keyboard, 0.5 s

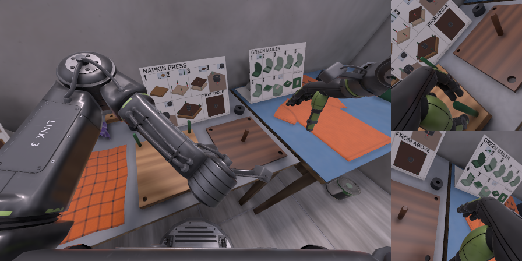R 330 275 319, -1 100 0, 1 0 100, 96, tips 15 -12 123, 21 106 124, 4 106 125, -13 107 122, -28 104 102. L 45 407 201, 2 100 5, 0 5 -100, 30, tips 15 -24 124, 24 -70 125, 6 -70 125, -10 -41 62, -21 -39 56. Base. Head 0 48. Camera 503, 0 74 67, 100 0 0

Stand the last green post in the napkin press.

L> a20 r33 w16 x1 ring 0 0 2 little -1 0 3
